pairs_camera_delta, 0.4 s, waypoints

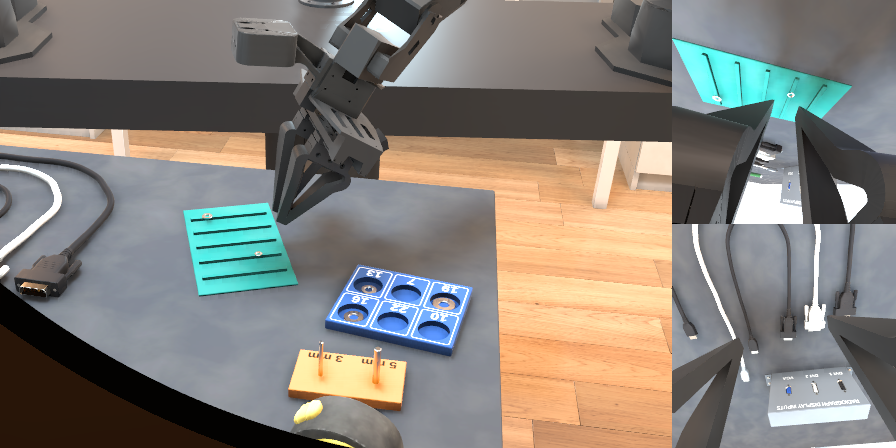R -347 -132 647, -1 86 51, 100 1 0, 66. L -47 -16 727, -52 80 31, 24 48 -84, 18. Camera 396, 3 -87 -49

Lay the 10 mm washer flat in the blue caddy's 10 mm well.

R: position x=+0 y=+0 z=+0 rotation rx=-0.1 ry=+0.0 rz=+0.0 | L: position x=-69 y=-16 z=+60 rotation rx=+0.0 ry=-0.3 rz=+1.2
